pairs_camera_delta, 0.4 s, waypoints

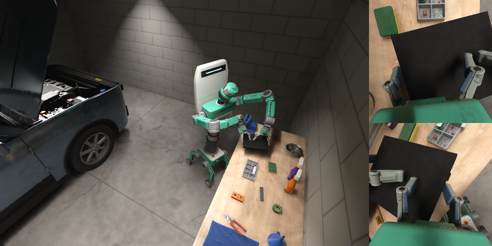R 586 163 1690, 36 93 8, -90 32 30, 58. L 713 184 1655, -24 93 27, -94 -29 19, 116. Base. Camera 2211, 0 -77 -64

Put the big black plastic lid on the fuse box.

R: position x=-2 y=-38 z=-65 rotation rx=+6.0 ry=-11.1 rz=-21.3 grip=-2 | L: position x=-13 y=-76 z=-35 rotation rx=+6.3 ry=-12.0 rz=-19.1 | base forward=+0 left=-1 turn_left=+0.0
